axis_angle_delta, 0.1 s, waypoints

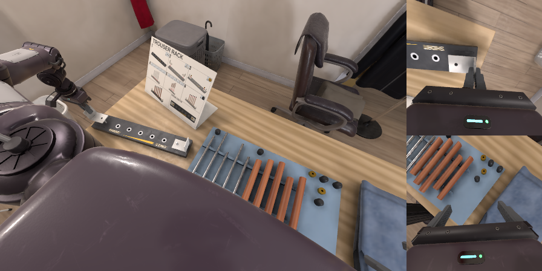R 299 -412 194, 35 35 -87, 71 -71 0, 110. L 234 755 101, 0 0 -100, -22 98 0, 4. Base. Head 31 60. Camera 109 36 693, 43 26 -87, 51 -86 0

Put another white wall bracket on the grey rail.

right position: 0.0 -0.1 0.0; rotation: -0.31 0.09 -0.94 0.4
left position: 0.0 -0.2 -0.4; rotation: -0.19 -0.17 0.97 0.7; gripper: 0.0
base: 0.0 0.0 0.0
head: -0.9 0.1
